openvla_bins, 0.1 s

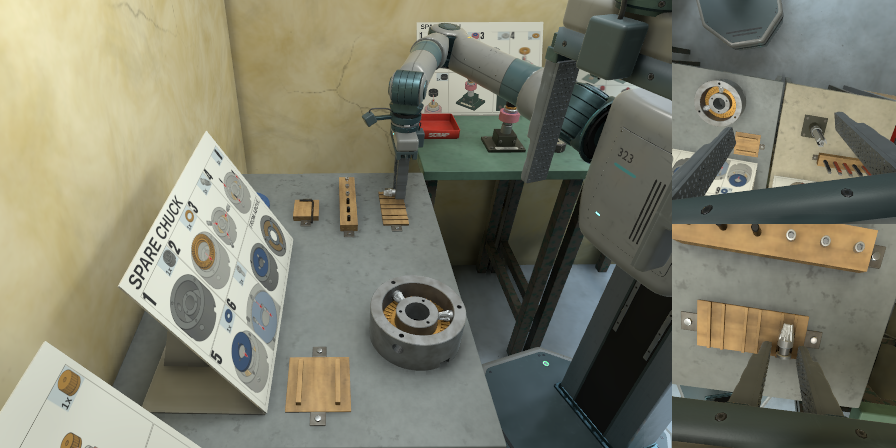R 157 -86 1160, 1 80 59, -1 -59 80, 33. L 222 -16 414, 1 81 59, 32 56 -76, 128. Base. Camera 648, 0 -80 -59

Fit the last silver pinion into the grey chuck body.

128 128 128 128 128 128 66 128 128 128 128 128 128 255 128 128 128
